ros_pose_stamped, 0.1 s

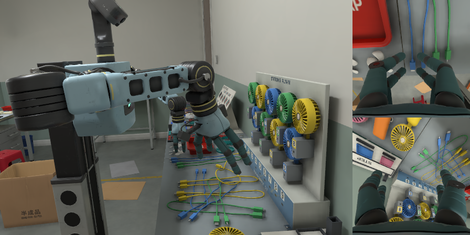R 392 -326 1039, 27 19 -94, -56 83 0, 112, tips 19 -66 131, 19 66 131, -19 66 131, -19 -66 131. L 287 287 858, 0 0 -100, -6 -100 0, 22, tips 19 19 131, 19 -19 131, -19 -19 131, -19 19 131. Base. Camera 294 -963 1288, -1 98 -22, 100 0 -7
right_pose: {position: {x: 0.3925, y: -0.3256, z: 1.0388}, orientation: {x: -0.290, y: 0.942, z: 0.051, w: 0.161}}
right_gripper: {position: 0.1117}
right_thumb: {thumb_x: 0.0186, thumb_y: -0.0659, thumb_z: 0.1312}
right_index: {index_x: 0.0186, index_y: 0.0657, index_z: 0.1312}
right_middle: {middle_x: -0.0186, middle_y: 0.0657, middle_z: 0.1312}
right_ring: {ring_x: -0.0186, ring_y: -0.0657, ring_z: 0.1312}
left_pose: {position: {x: 0.2868, y: 0.2869, z: 0.8580}, orientation: {x: 1.000, y: -0.029, z: 0.001, w: 0.002}}
left_gripper: {position: 0.0218}
left_thumb: {thumb_x: 0.0185, thumb_y: 0.0189, thumb_z: 0.1311}
left_index: {index_x: 0.0186, index_y: -0.0191, index_z: 0.1312}
left_middle: {middle_x: -0.0186, middle_y: -0.0191, middle_z: 0.1312}
left_ring: {ring_x: -0.0186, ring_y: 0.0190, ring_z: 0.1312}
base: {forward: 0.0000, left: 0.0000, turn_left: 0.000}

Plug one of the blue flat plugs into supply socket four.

right_pose: {position: {x: 0.3925, y: -0.3258, z: 1.0387}, orientation: {x: -0.290, y: 0.942, z: 0.051, w: 0.161}}
left_pose: {position: {x: 0.2777, y: 0.2877, z: 0.8467}, orientation: {x: 1.000, y: -0.020, z: 0.000, w: 0.001}}
left_gripper: {position: 0.0220}
left_thumb: {thumb_x: 0.0185, thumb_y: 0.0190, thumb_z: 0.1315}
left_index: {index_x: 0.0186, index_y: -0.0187, index_z: 0.1314}
left_middle: {middle_x: -0.0186, middle_y: -0.0193, middle_z: 0.1315}
left_ring: {ring_x: -0.0186, ring_y: 0.0195, ring_z: 0.1313}
base: {forward: 0.0001, left: 0.0000, turn_left: 0.000}
